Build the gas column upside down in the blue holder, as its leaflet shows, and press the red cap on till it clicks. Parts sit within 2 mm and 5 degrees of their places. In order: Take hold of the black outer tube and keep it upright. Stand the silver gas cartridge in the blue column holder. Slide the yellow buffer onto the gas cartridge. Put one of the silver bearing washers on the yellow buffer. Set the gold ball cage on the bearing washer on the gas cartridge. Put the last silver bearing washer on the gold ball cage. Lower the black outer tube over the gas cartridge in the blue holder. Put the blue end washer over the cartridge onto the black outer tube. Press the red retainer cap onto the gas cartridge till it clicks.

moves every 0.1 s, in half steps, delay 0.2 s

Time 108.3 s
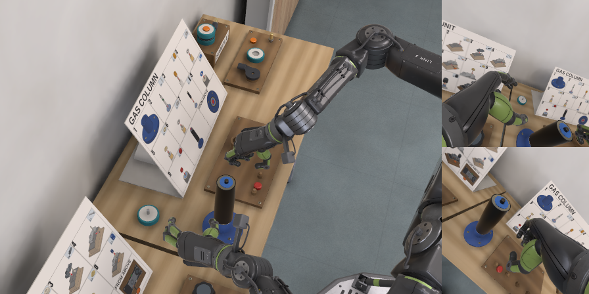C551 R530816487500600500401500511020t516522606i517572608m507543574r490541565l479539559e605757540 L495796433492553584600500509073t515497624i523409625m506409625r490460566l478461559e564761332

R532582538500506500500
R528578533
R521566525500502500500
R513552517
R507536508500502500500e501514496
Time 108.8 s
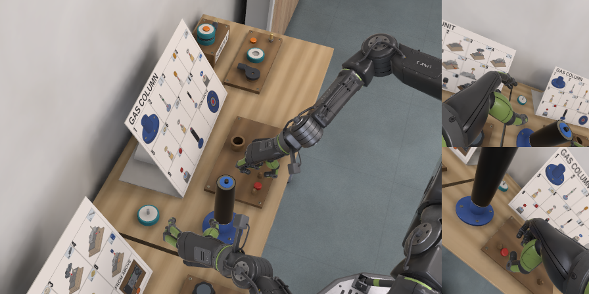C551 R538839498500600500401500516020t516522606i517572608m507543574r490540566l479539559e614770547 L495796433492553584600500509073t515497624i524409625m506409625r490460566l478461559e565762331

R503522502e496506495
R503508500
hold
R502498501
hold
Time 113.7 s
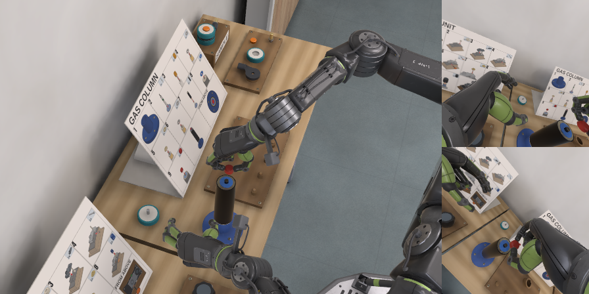C551 R515793468501600500400501505009t518530607i518562608m507545562r490543556l478541551e594745522 L495796433492553584600500509073t515497624i523409625m506409625r490460566l478461559e564762332

Re498502496
hold
hold
hold
hold
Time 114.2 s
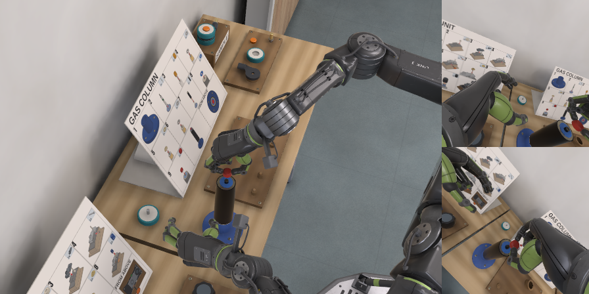C551 R514795467500600500400500505009t518530607i518562608m507545562r490543556l478541551e594747521 L495796433492553584600500509073t515497624i523409625m506409625r490460566l478461559e564762332

hold
R502508501
R501516498
R501518498
R503518500
R504514501
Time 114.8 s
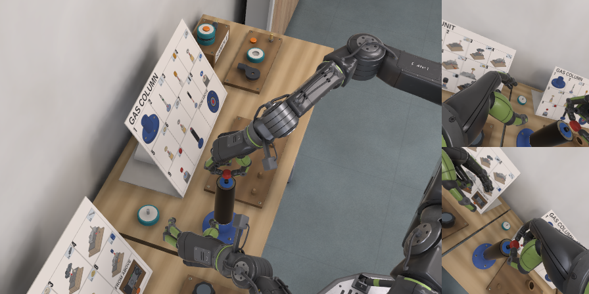C551 R514796467500600500400500505009t518530607i518562608m507545562r490543556l478541551e593748521 L495796433492553584600500509073t515497624i523409625m506409625r490460566l478461559e564762332

R504510501
R503510502
R502510501
hold
hold
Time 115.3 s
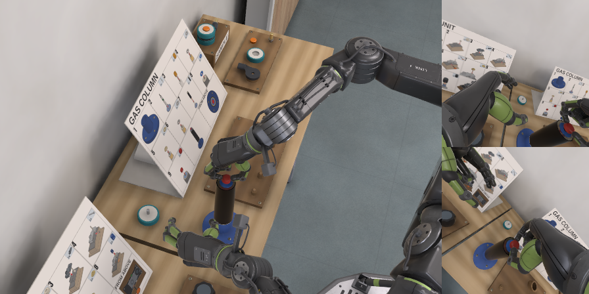C551 R514801467500600500400500505009t518530607i518562608m507545562r490543556l478541551e593750521 L495796433492553584600500509073t515497624i524409625m506409625r490460566l478461559e564762332

hold
Rt499510495i502488494m500499501r500499501l500500501
Rt501517491i504482490m500499502
R504502501t501519489i504480488m500500501
R504506501t502520489i505479487r500500499
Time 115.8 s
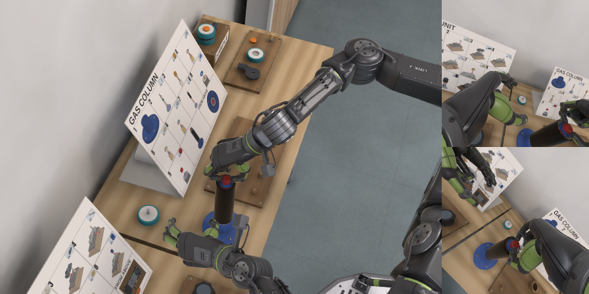C551 R514801467500600500400500505009t518530606i518562608m507545563r490543556l478541551e593751521 L495796433492553584600500509073t515497624i523409625m506409625r490460566l478461559e564762332

R503510502l500500499
R502514501m500500499
R502518501
R503520502
hold
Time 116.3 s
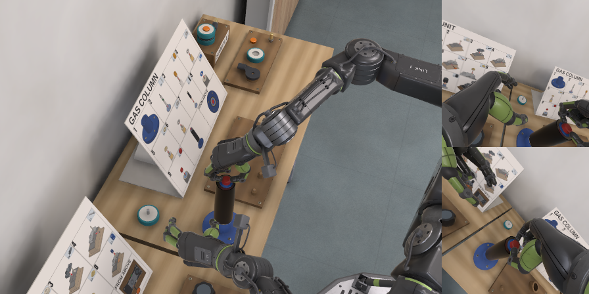C551 R514802467500600500400500505008t517531606i518562608m507545564r490543556l478541551e593751521 L495796433492553584600501509073t515497624i524409625m506409625r490460566l478461559e564762332

hold
R502514501
R503508502
R503502502
R503496502
R503494502
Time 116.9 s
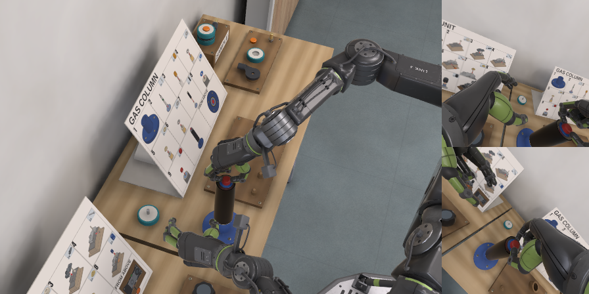C551 R514802467500600500400500505008t517531606i518562608m507545563r490543556l478541551e593751521 L495796433492553584600500509073t515497624i523409625m506409625r490460566l478461559e564762332

R503490502
hold
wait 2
Rt501511495i502488494 L504498501
Rt500500499i500499500
Rt500498500i500502500
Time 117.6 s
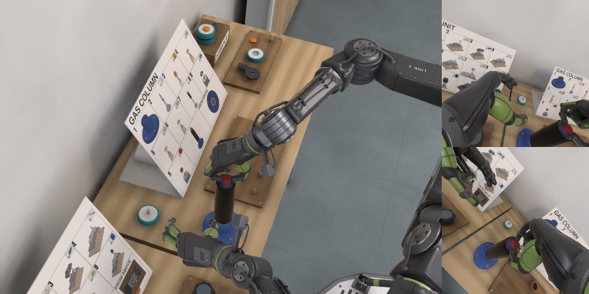C551 R514802467500600500400500505008t518530607i518562609m507545563r490543556l478541551e593751521 L495796433492553584600500509073t515497624i523409625m506409625r490460566l478461559e564762331

R503494500t500495500i500505500
Rt499489499i499513499m500499503r500499502l500499501
Rt497480505i497521505m500499507r500497503l501498505
Rt497477508i497517505m500498507r500498506l501499504
Rt498490505m500499507r500499504l501498504
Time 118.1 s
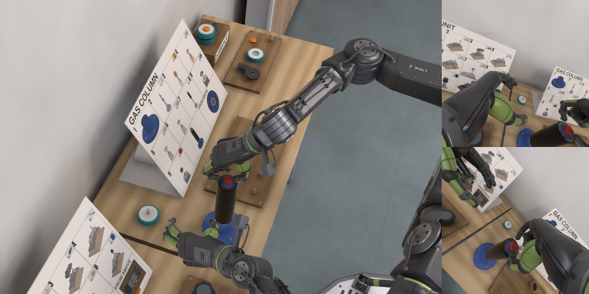C551 R514801467500600500400500505020t517523607i517570609m507544564r490542557l478541551e593751521 L495796433492553584600500509073t515497624i523409625m506409625r490460566l478461559e564762332

Rt499499502i500502501m499500505r500500503l501500504
Rr500500502
Rt500503500r500500502l500501503
Rm500500501r500500502l500500502
R503492502r500500502
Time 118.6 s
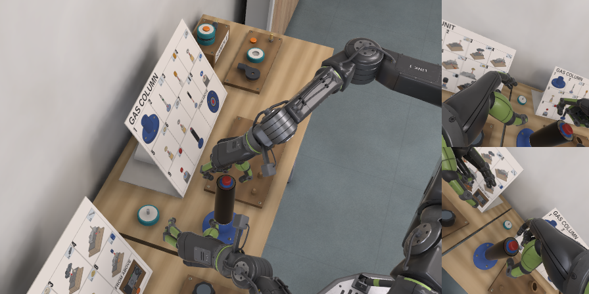C551 R514801467500600500400500505039t515510614i515583614m506543573r490540563l479539558e593751521 L495796433492553584600500509073t515497624i523409625m506409625r490460566l478461559e564762332

R504482501r500500502
R509470504497500500500r500500502
R521458513494500501500
R537454524487500501500e528480550
R556462539477500501500
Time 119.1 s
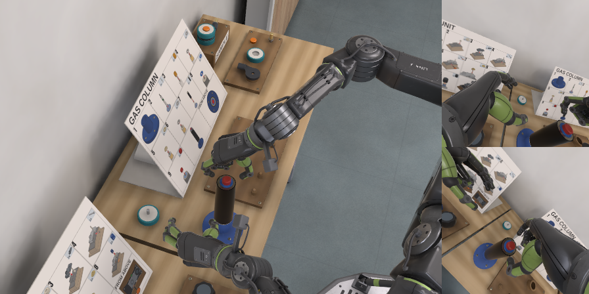C551 R515796467500600498400500505037t515511614i515583614m506543574r490540566l479539559e594749522 L495796433492553584600500509073t515497624i524409625m506409625r490460566l478461559e564762332

R569472548472500502500
R577478551470498500500
R570482546471498499500
R554486535476500499500
R536490522484500501500
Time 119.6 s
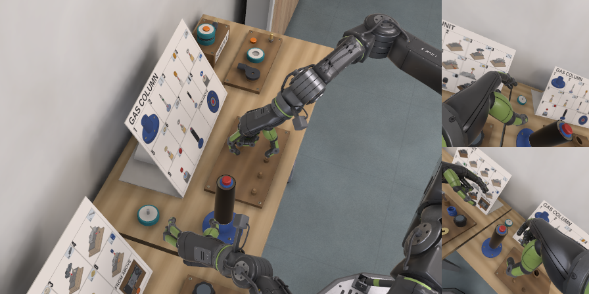C551 R531788478498597476400499504037t515511614i515583614m506543574r490540566l479539559e607749543 L495796433492553584600500509073t515497624i524409625m506409625r490460566l478461559e564762332

R523494512491500499500
R512496507
hold
hold
hold
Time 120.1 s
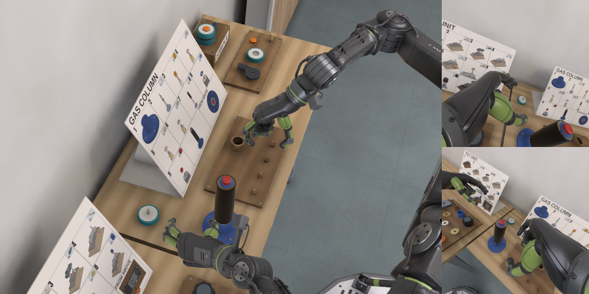C551 R538786482499594466400500505037t515511614i515583614m506543574r490540566l479539559e617753552 L495796433492553584600500509073t515497624i524409625m506409625r490460566l478461559e564762332

R503498502499500502500
hold
hold
hold
hold
hold
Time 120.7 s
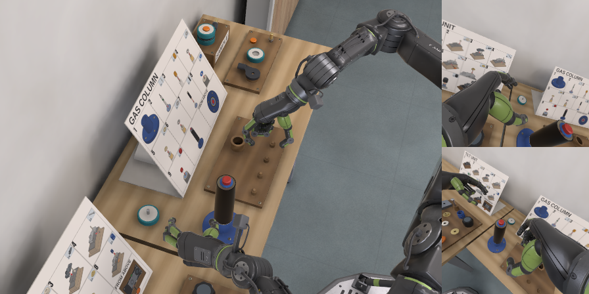C551 R538786483498594466400500505037t515511614i515583614m506543574r490540566l479539559e617753552 L495796433492553584600500509073t515497624i524409625m506409625r490460566l478461559e564762332

hold
hold
hold
hold
hold
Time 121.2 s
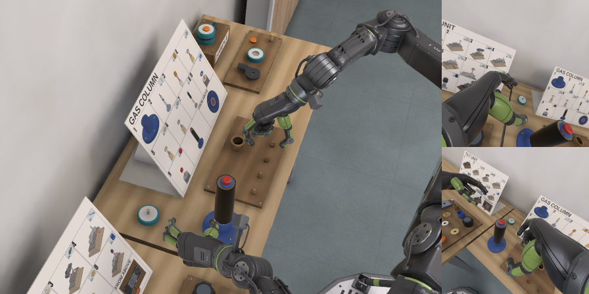C551 R538786482498594466400500505037t515511614i515583614m506543574r490540566l479539559e617753552 L495796433492553584600500509073t515497624i524409625m506409625r490460566l478461559e564762332

done
